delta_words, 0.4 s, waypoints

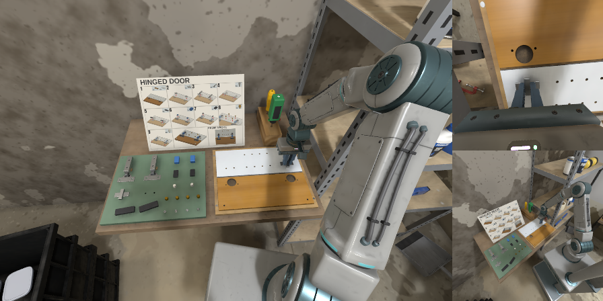R 245 662 491, 0 100 0, -100 0 -7, 11. Base. Camera 686, 0 77 64, 100 0 0

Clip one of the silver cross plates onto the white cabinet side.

R down 4 tipaway 1 close 11 B500500500
